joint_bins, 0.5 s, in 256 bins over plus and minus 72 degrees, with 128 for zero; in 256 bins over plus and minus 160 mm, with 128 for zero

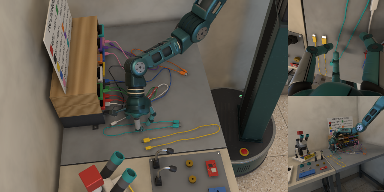R joints -45 35 56 36 -65 131, 405 431 46, -10 7 -99, -3 -100 -6, 58, tips 0 -18 153, 66 38 154, -16 9 153. Torso joints 683. Base. Camera 245 1081 1058, 13 -61 -78, -99 -14 -6

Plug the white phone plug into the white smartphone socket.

128 129 119 130 135 123 102 128 128 128 129 129 127 128 128 128 128 128 128 128
